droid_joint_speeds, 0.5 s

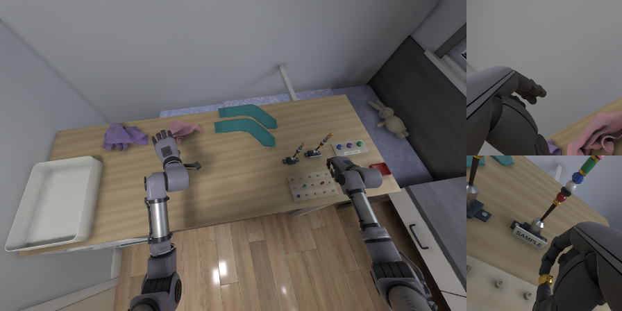R joints -1 34 81 33 -45 3, 465 -522 858, 0 0 -100, 99 -12 0, 2, tips 15 33 108, 22 56 109, 5 44 67, -11 41 60, -27 38 55. L joints 6 -2 104 151 43 -158, 606 209 1017, 52 24 -82, -80 -21 -57, 96, tips 15 12 123, 26 -105 124, 5 -106 125, -16 -106 122, -40 -102 103. Torso joints 581. Base. Camera 221 -7 1673, 43 -5 -90, -12 -99 0

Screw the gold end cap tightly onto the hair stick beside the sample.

[0.32, 0.17, 0.03, 0.93, -0.60, -1.36, 1.00, 0.000, 0.000, 0.000, 0.000, 0.000, 0.000, 0.000, 0.000, -0.006, 0.000, 0.002, -0.003, 0.000, 0.003, -0.005, 0.00, 0.00, 0.00, 0.00, 0.00, 0.00, 0.00, 0.000, 0.000, 0.000, 0.000, 0.000, 0.000, 0.000, 0.000, 0.000, 0.000, 0.000, 0.000, 0.000, 0.000, 0.000, 0.000, 0.000, 0.000, 0.000]
